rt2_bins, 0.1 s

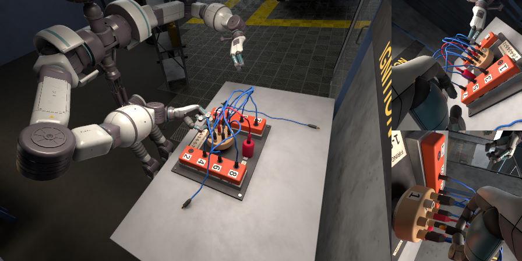R 565 -43 183, 93 -12 -35, 17 98 10, 0, tips 25 44 132, 27 72 135, 9 57 76. L 567 367 242, 40 -20 -90, -19 94 -29, 6, tips 24 -39 133, 26 -77 135, 9 -54 93. Base. Camera 898 -598 807, -43 57 -70, 87 48 -14

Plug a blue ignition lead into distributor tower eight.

0 128 128 128 128 128 128 255 128 128 128 128 128 128 128 128 129 128 128 128 128 128 128 242 128 128 128 128 128 128 128 128 128 128 128 128
